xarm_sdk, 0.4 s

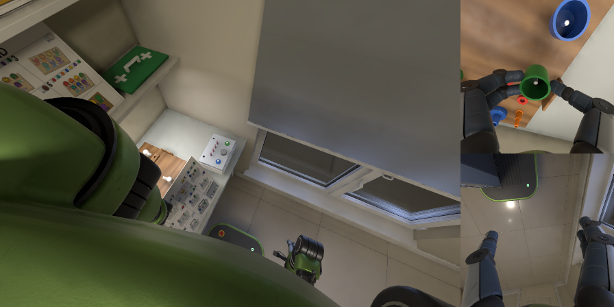R 152 -218 119, 11 0 -99, 99 0 11, 126, tips 0 -75 146, 12 74 147, -12 74 147. L -19 596 65, 0 0 -100, -95 -32 0, 34, tips 0 25 129, 12 -26 130, -12 -27 130. Base. Head 25 62. Camera 88 29 1040, 43 20 -88, 42 -91 0
right.set_servo_cartesian([151.5, -218.5, 118.9, 173.8, 0.1, 90.2])
right.set_gripper_position(850)
right.move_thumb(0.0, -74.9, 145.6)
right.move_index(11.5, 73.7, 146.7)
right.move_middle(-11.5, 73.7, 146.7)
left.set_servo_cartesian([-19.4, 596.3, 65.2, -179.9, 0.1, -71.3])
left.set_gripper_position(229)
left.move_thumb(0.0, 24.6, 129.0)
left.move_index(11.5, -26.3, 130.5)
left.move_middle(-11.5, -26.6, 130.4)
base.move(0.0, 0.0, 0.0)
head.move(25.0, 62.0)

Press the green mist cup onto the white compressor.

right.set_servo_cartesian([151.7, -218.8, 118.8, 173.9, 0.1, 90.2])
right.move_index(11.5, 73.6, 146.8)
right.move_middle(-11.5, 73.6, 146.8)
left.set_servo_cartesian([75.1, 569.5, 105.0, -178.2, 0.5, -80.8])
left.set_gripper_position(128)
left.move_thumb(0.0, 21.0, 127.7)
left.move_index(11.5, -23.0, 129.2)
left.move_middle(-11.5, -23.0, 128.9)
